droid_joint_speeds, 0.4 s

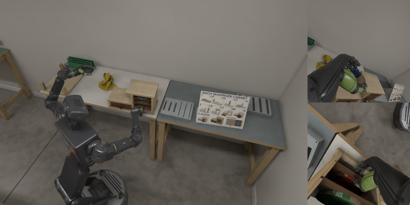R joints 63 3 -69 61 -137 53 23, 667 91 65, 81 55 -20, -18 -10 -98, 17, tips 15 35 122, 24 67 126, 6 67 125, -10 40 66, -21 39 59. L joints -7 69 62 123 83 -69 90, 399 409 459, 67 -69 -26, -72 -70 -1, 60, tips 15 -10 124, 21 -85 126, 4 -84 126, -13 -85 122, -28 -87 109. Torso joints 460. Base. Camera -210 -949 1528, 49 50 -71, 72 -69 1

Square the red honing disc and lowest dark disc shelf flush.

[-0.13, 0.36, -0.01, 0.71, -0.14, 0.24, 0.28, 0.74, -0.003, -0.027, 0.007, 0.000, 0.000, 0.000, 0.000, 0.000, 0.000, 0.000, 0.000, 0.000, 0.000, 0.000, 0.000, 0.00, 0.00, 0.00, 0.00, 0.00, 0.00, 0.00, 0.38, 0.000, 0.000, 0.000, 0.000, 0.000, 0.000, 0.000, 0.000, 0.000, 0.000, 0.000, 0.000, 0.000, 0.000, 0.000, 0.000, 0.000, 0.000, 0.000]
